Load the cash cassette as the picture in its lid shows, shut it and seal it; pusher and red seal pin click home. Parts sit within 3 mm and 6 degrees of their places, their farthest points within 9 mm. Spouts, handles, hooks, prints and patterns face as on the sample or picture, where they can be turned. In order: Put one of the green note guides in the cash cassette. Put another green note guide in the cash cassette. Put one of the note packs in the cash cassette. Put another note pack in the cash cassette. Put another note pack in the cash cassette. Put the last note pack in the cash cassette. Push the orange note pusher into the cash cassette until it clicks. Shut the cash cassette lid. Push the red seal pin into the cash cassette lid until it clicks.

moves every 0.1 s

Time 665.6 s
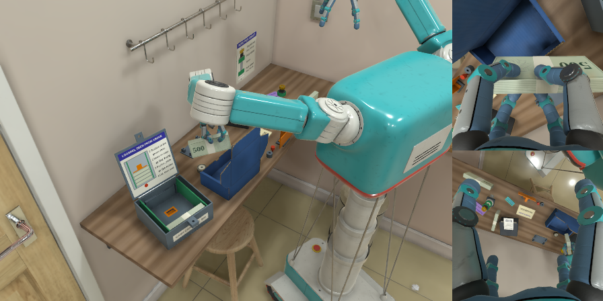C541 R589618546500600500419500442126t500427623i572500623m500572623r428500623e642598581 L489703500516598493445503416025t500520622i521500622m500481622r481500623e493625437

L474498454493478498500
L474500455493479499500
L474501455493480500500
L475503455494481500500
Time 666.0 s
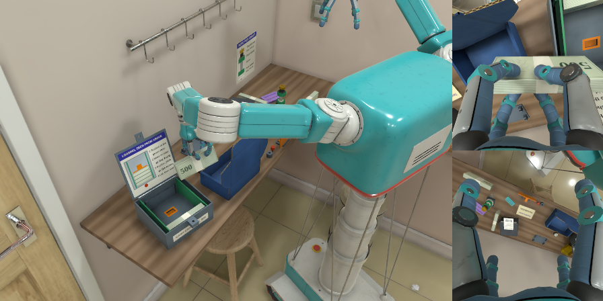C541 R589618546500600500419500442126t500427623i572500623m500572623r428500623e642598581 L477703480522597489475495403025t500520622i521500622m500481622r481500623e497627424

L475505454495485500500
L477506455496489500500
L480509460498494500500
L484511466499498500500i463501472m501536472r537501472
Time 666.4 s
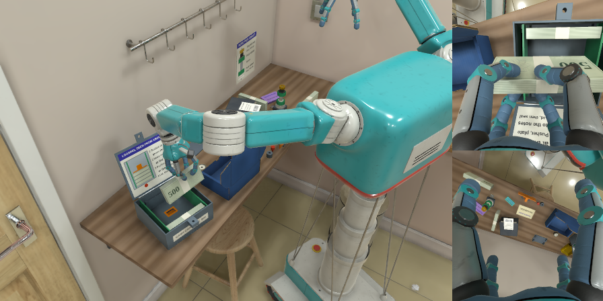C541 R589618546500600500419500442126t500427623i572500623m500572623r428500623e642598581 L467707461524596488493489401025t500520622i521500622m500481622r481500623e500630417

L490512478i463501472m501536472r537501472
L495511489t500473482i462501472m501536472r537501472
L498506496i462501472m501536472r537501472
L500501499i462501472m501536472r537501472
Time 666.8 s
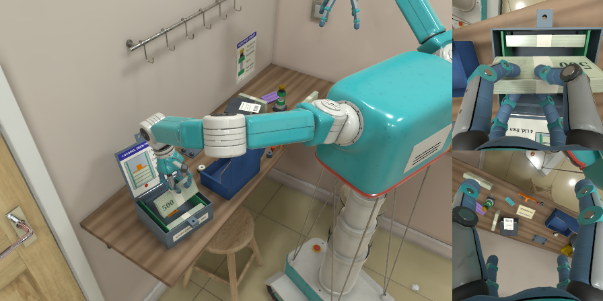C541 R589618546500600500419500442126t500427623i572500623m500572623r428500623e642598581 L464712455524596488493489401025t500520622i521500622m500481622r481500623e500630416

Li462501472m501536472r537501472
Li462501472m501536472r537501472
L501499499i462501472m501536472r537501472
L502502499499500502500i462501472m501536472r537501472
L503506499498500503500i462502472m501536472r537502472
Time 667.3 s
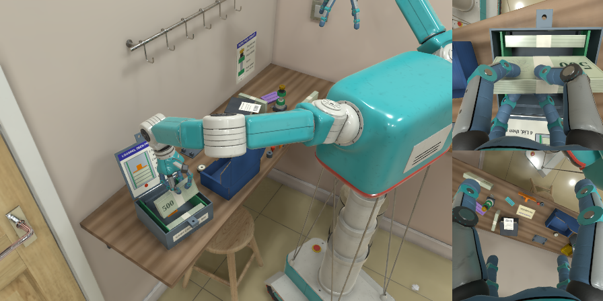C541 R589618546500600500419500442126t500427623i572500623m500572623r428500623e642598581 L464713454523596487493488401025t500520622i521500622m500481622r481500623e500630416

L502509499i462502472m501536472r537502472
L500510498499500501500i462502472m501536472r537502472
L499508498499500502500i462502472m501536472r537502472
L499507497499500502500i462502472m501536472r537502472
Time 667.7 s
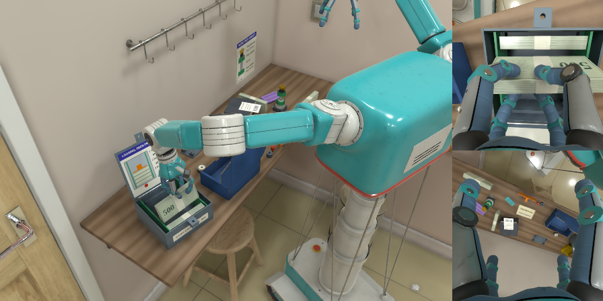C541 R589618546500600500419500442126t500427623i572500623m500572623r428500623e642598581 L464718454521597485493486401025t500520622i521500622m500481622r481500623e499631417

L502510499497500503500i462502472m501536472r537502472
L504515501496500505500i462502472m501536472r537502472
L504520502496500505500i462502472m501536472r537502472
L504521501i462502472m501536472r537502472
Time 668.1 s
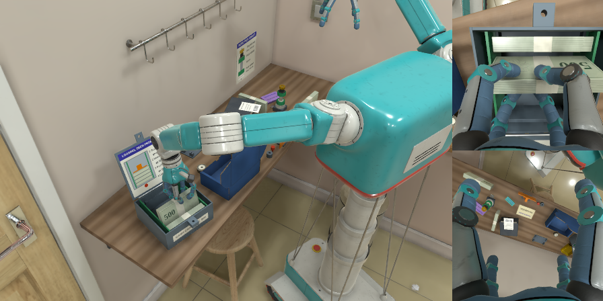C541 R589618546500600500419500442126t500427623i572500623m500572623r428500623e642598581 L465725454515597480494481402025t500520622i521500622m500481622r481500623e497632419

L502520500499500501500i462502472m501536472r537502472
L501517499i462502472m501536472r537502472
L502512498i462502472m501536472r537502472
L504506497t500476485i465502475m501533475r534502476
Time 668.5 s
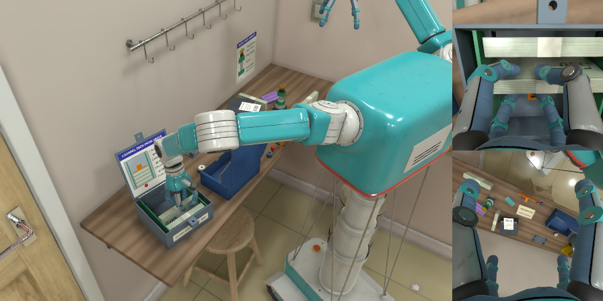C541 R589618546500600500419500442126t500427623i572500623m500572623r428500623e642598581 L466733454514597480494480402025t500520622i521500622m500481622r481500623e495634423

L504502497t500481490i472502483m501526483r527502484
L502501497t500486493i477503488m502521488r522503489
Lt500488495i481503491m502517491r517503492
Lt500490496i484503493m502514493r514503494
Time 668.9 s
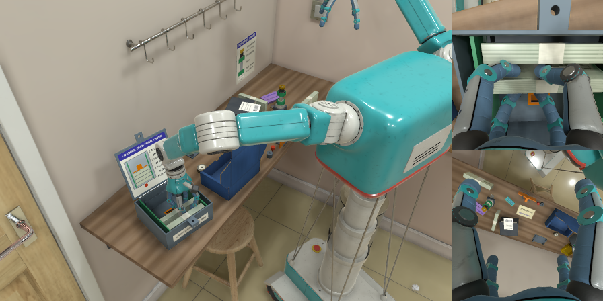C541 R589618546500600500419500442126t500427623i572500623m500572623r428500623e642598581 L466734453514597480494480402026t500521623i521500622m500481623r481500623e495634423

Lt500492496i487503494m502511495r512503495
Lt500493497i489503495m501509496r510503496
Lt500495498i492502497m501506497r507502497
L501498499t500498499i497501499m500502499r503501499
L501497499t500501500i501500500m500499500r499500500
L501497499t500502500i502500500m500499500r498500500
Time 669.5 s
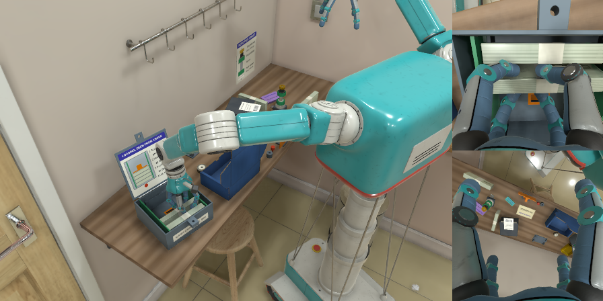C541 R589618546500600500419500442126t500427623i572500623m500572623r428500623e642598581 L466734453514597480494480402029t500522623i522500623m500479623r479500623e495634422

L501496499t500503500i503500500m500497500r497500500
L501493499t500504500i504500500m500496500r496500500
L501490500t500506500i507500500m500493500r493500500
L500485500t500506500m500494500
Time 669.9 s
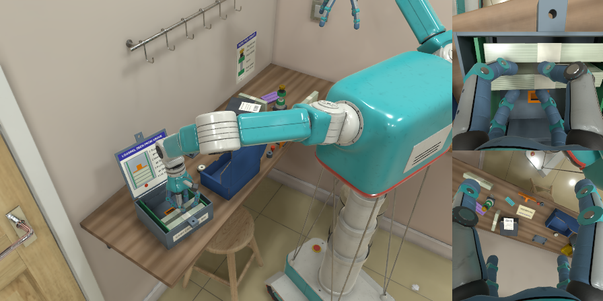C541 R589618546500600500419500442126t500427623i572500623m500572623r428500623e642598581 L467732453514597480494480402038t500526623i526500623m500475623r475500623e496633421

L501481500m500495500
L502480504t500501500r497500500
L503480510
L508483522500502500500
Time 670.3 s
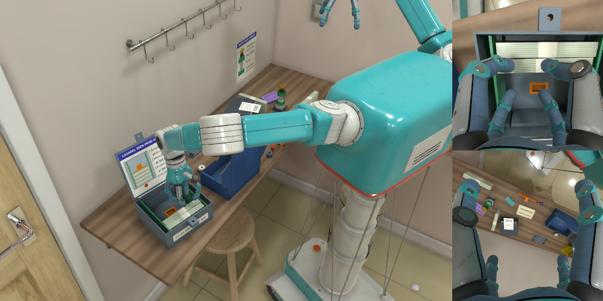C541 R589618546500600500419500442126t500427623i572500623m500572623r428500623e642598581 L467724455514597480494480402046t500530623i530500623m500471623r471500624e498632418

L512485534501504500500
L515489543501507500500e491496522
L516492547502510500500e489496528
L516495548502512499500e489497531
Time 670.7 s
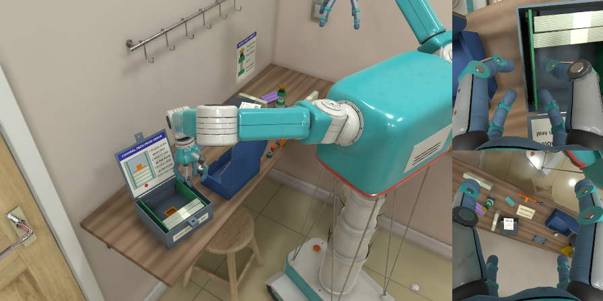C541 R589618546500600500419500442126t500427623i572500623m500572623r428500623e642598581 L473719473512597480484482403046t500530623i530500623m500471623r470500624e495630426

L516497548502513499500
L514498548502513500500
L513499549502513500500
L511501549502513500500
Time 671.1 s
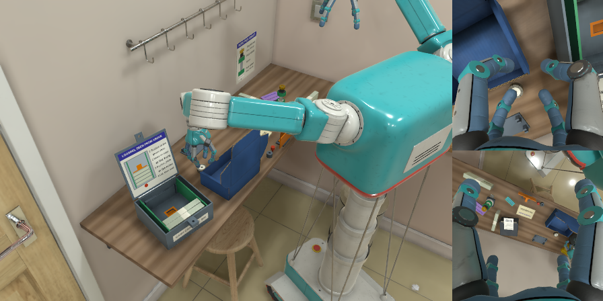C541 R589618546500600500419500442126t500427623i572500623m500572623r428500623e642598581 L479719494509598480465484408046t500530623i530500623m500471623r470500624e490630443

L509502549502512500500
L509501547502511500500
L508501541501508500500
L506501531501505500500
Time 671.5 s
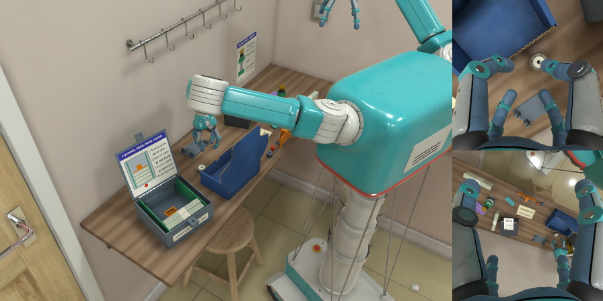C541 R589618546500600500419500442126t500427623i572500623m500572623r428500623e642598581 L483720515506598481451486414046t500530623i530500623m500471623r470500624e489633461

L504500520
L502499509
hold
hold
hold
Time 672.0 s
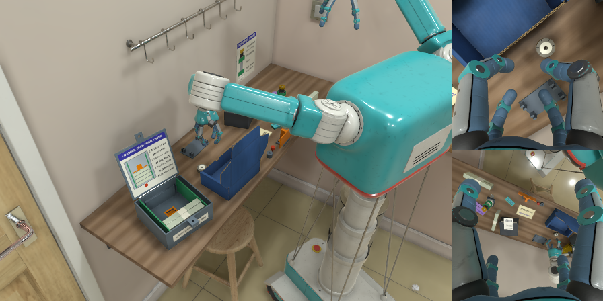C541 R589618546500600500419500442126t500427623i572500623m500572623r428500623e642598581 L484720520505598481449487415046t500530623i530500623m500471623r470500624e489634466

L501499499
B500500499
B499500496
B497500492
B496500487
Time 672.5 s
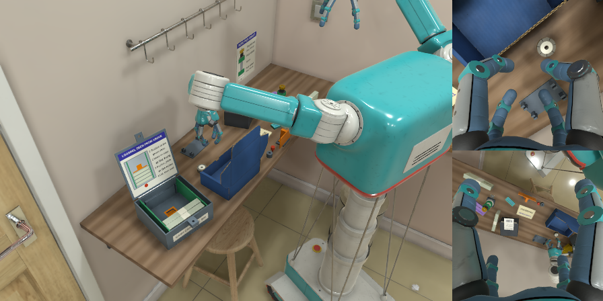C541 R589618546500600500418500443126t500427623i572500623m500572623r428500623e643598580 L485721521505598481448487415046t500530623i530500623m500471623r470500624e489634466

B496500484
B496499483
B495498483
B496498485
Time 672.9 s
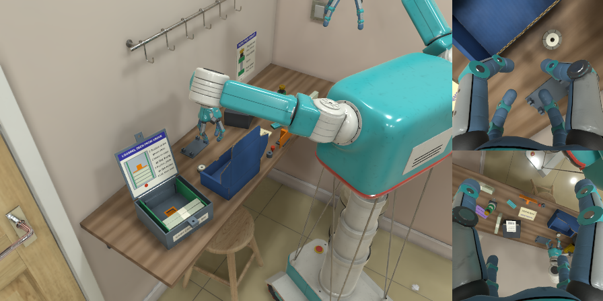C541 R593618546500600500416500446126t500427623i572500623m500572623r428500623e648598578 L487720525504598481445487418046t500530623i530500623m500471623r470500624e489634470

B497497488
B498496492
hold
hold
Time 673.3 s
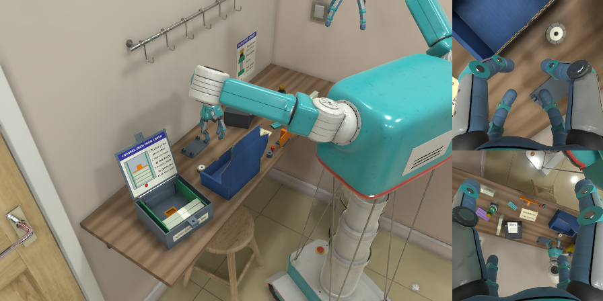C541 R594618545500600500414500448126t500427623i572500623m500572623r428500623e650598576 L488720528504598481443487419046t500530623i530500623m500471623r470500624e489634473

hold
hold
hold
hold
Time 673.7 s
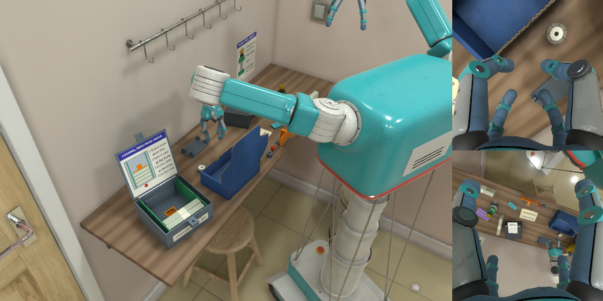C541 R595618545500600500414500448126t500427623i572500623m500572623r428500623e650598576 L488720528504598481443487419046t500530623i530500623m500471623r470500624e489634473

hold
B500500500
hold
hold
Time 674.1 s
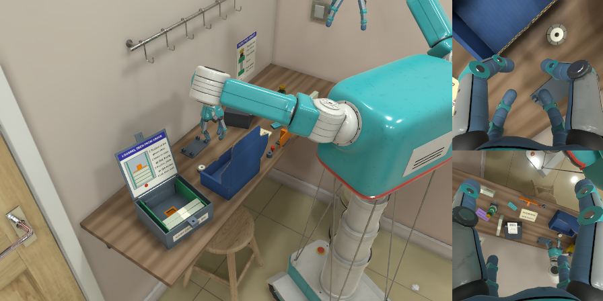C541 R595618544500600500414500448126t500427623i572500623m500572623r428500623e650598576 L489720527504598481443487419046t500530623i530500623m500471623r470500624e490634472

hold
hold
hold
hold
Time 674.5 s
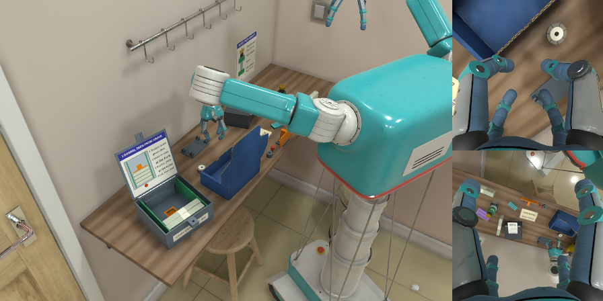C541 R595618545500600500414500448126t500427623i572500623m500572623r428500623e650598576 L488720527504598481443487419046t500530623i530500623m500471623r470500624e489634473

hold
hold
hold
hold
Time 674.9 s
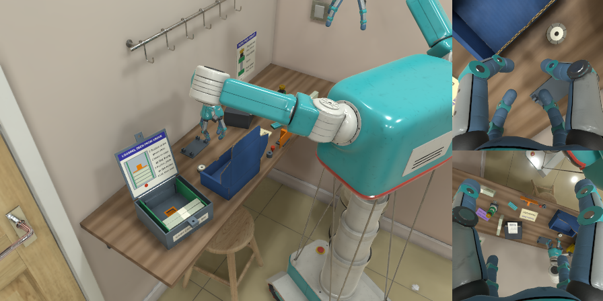C541 R595618545500600500414500448126t500427623i572500623m500572623r428500623e650598576 L488720528504598481443487419046t500530623i530500623m500471623r470500624e489634473

hold
hold
hold
hold
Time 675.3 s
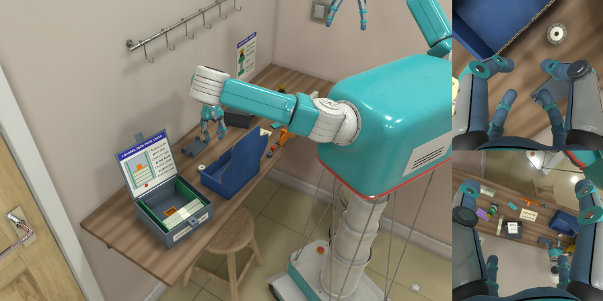C541 R595618545500600500414500448126t500427623i572500623m500572623r428500623e650598576 L488720528504598481443487419046t500530623i530500623m500471623r470500624e489634473

L501488499500501500500
L501477499501504499500
L501468499503510499500
L500462499504516498500
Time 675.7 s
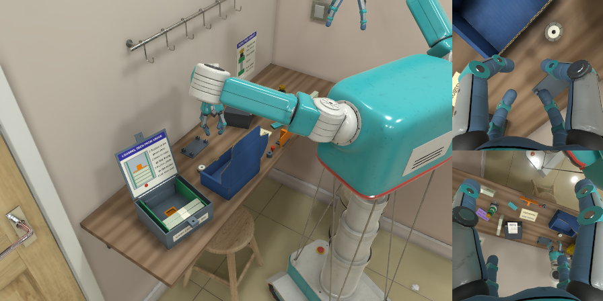C541 R595618545500600500414500448126t500427623i572500623m500572623r428500623e650598576 L488712527504598483437489423046t500530623i530500623m500471623r470500624e489630469

L500459500504521497500
L501459499505524497500
L501460499506526498500
L500461499505526498500
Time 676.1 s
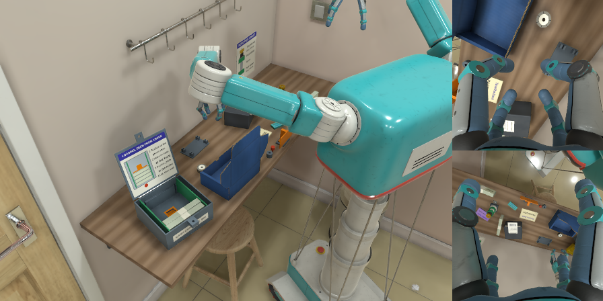C541 R595618545500600500414500448126t500427623i572500623m500572623r428500623e650598576 L488695528502599489414496449046t500530623i530500623m500471623r470500624e490625462

L500462499505526498500
L500462500505525499500
L500465500504523500500
L499470499504519500500
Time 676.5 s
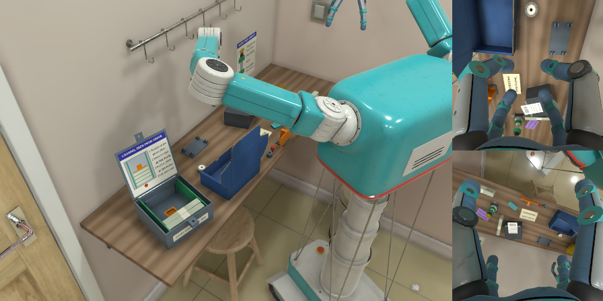C541 R595618545500600500414500448126t500427623i572500623m500572623r428500623e650598576 L488679528501600496401500485046t500530623i530500623m500471623r470500624e491621457

L494477496503515500500e503493491
L490485492502512500500
L489496492502509500500
L489507493501507500500
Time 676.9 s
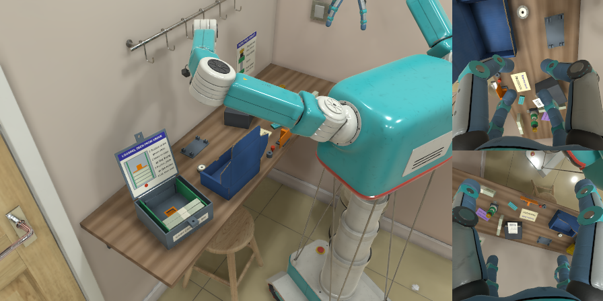C541 R595618545500600500414500448126t500427623i572500623m500572623r428500623e650598576 L484673525500600500400500504046t500530623i530500623m500471623r470500624e492620453

L493514496500504500500
L497515498
L500509499
hold
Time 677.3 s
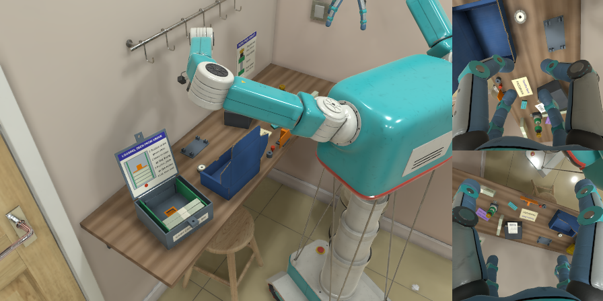C541 R595618545500600500414500448126t500427623i572500623m500572623r428500623e650598576 L482678525500600500400500508046t500530623i530500623m500471623r470500624e491622452

hold
hold
B499500500
B491500502
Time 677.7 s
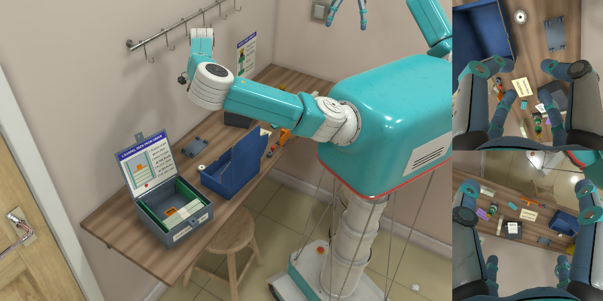C541 R595618545500600500414500448126t500427623i572500623m500572623r428500623e650598576 L482679524500600500400500508046t500530623i530500623m500471623r470500624e491622452

B478500504
B464500505
B453501505
B447501508
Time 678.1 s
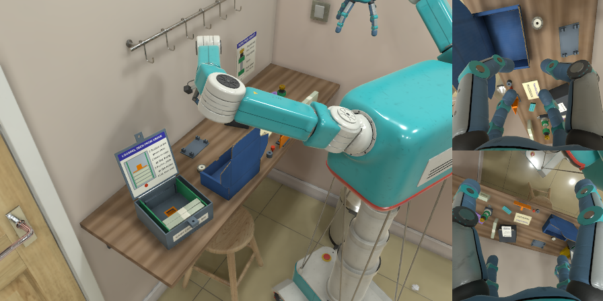C541 R601618531500600500415500447126t500427623i572500623m500572623r428500623e656598563 L490678509500600500400500506046t500530623i530500623m500471623r470500624e500622437

B446501511
B450501512
B459501512
B472501511
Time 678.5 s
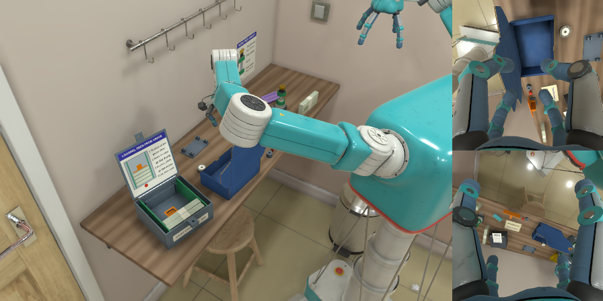C541 R612617512500600500417500445126t500427623i572500623m500572623r428500623e666598546 L501678488500600500400500503046t500530623i530500623m500471623r470500624e512622416

L499500502500500500500 B486502508
hold
hold
hold
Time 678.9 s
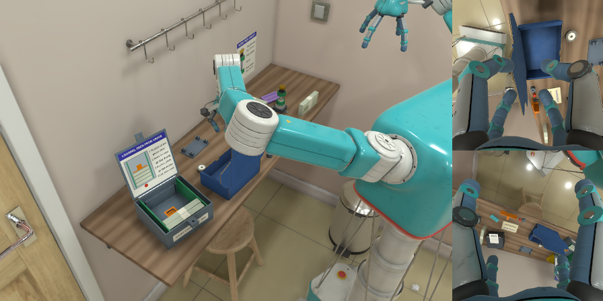C541 R612618510500600500417500444126t500427623i572500623m500572623r428500623e666598543 L501679484500600500400500502046t500530623i530500623m500471623r470500624e514622411

hold
hold
hold
hold
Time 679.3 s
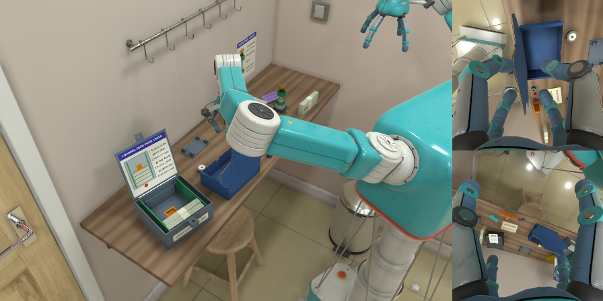C541 R613618509500600500417500444126t500427623i572500623m500572623r428500623e666598543 L502678483500600500400500502046t500530623i530500623m500471623r470500624e514622411

B501500498
B503500490
B506500476
L500499501 B509499460
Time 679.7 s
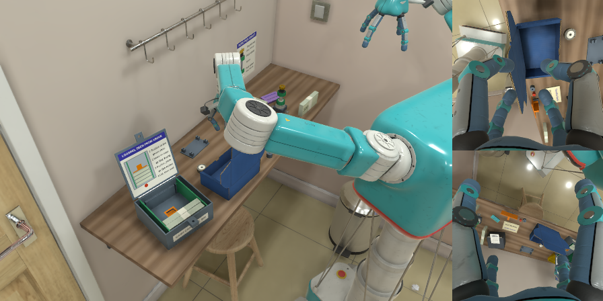C541 R613617511500600500416500445126t500427623i572500623m500572623r428500623e667598544 L502678487500600500400500504046t500530623i530500623m500471623r470500624e513622415

B513499448
R501499502 L501499503 B516497439
B518496432
B520494430
